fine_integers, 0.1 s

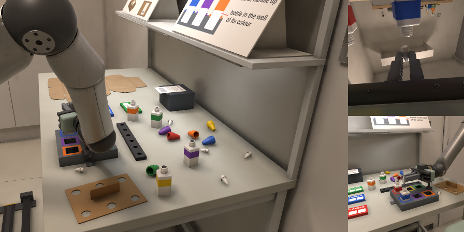R 341 206 120, -25 97 3, -97 -25 -2, 11. Base. Camera 292 -695 465, 37 84 -39, 92 -38 5
34112,20614,12014,-13776,10387,13964,1065,0,0,0

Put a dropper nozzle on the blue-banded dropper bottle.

33775,20698,11537,-13600,10369,14235,537,4,-1,0
